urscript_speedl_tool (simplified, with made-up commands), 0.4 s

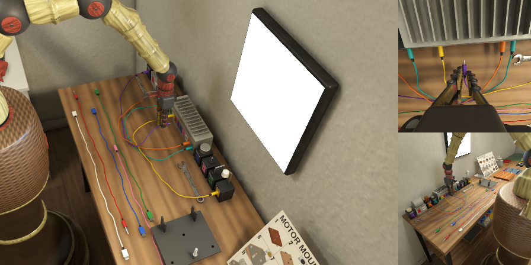R -11 1209 1151, 0 100 -1, 40 -1 -92, 11. Base. Camera 1290, 9 73 67, 99 -12 0

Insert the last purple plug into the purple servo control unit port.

speedl(in_tool([0.038, -0.017, 0.060, 0.00, -0.01, -0.07]), a=5)
rq_move(255)
set_base([0.000, 0.000, 0.000])
